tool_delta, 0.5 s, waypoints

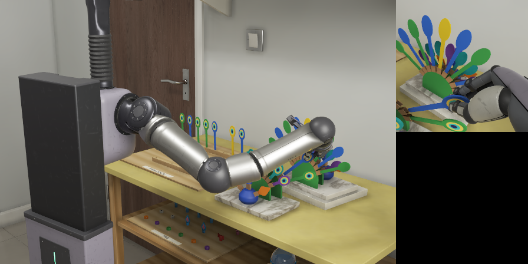R 317 483 1441, -34 80 50, 75 -9 66, 0, tips 12 35 104, 20 43 106, 5 44 105, -9 36 48. Base. Camera 660, 0 27 96, 100 1 0

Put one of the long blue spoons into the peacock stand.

R501502512503501508500t506536476i494480489m498482488r500500500 B500500500
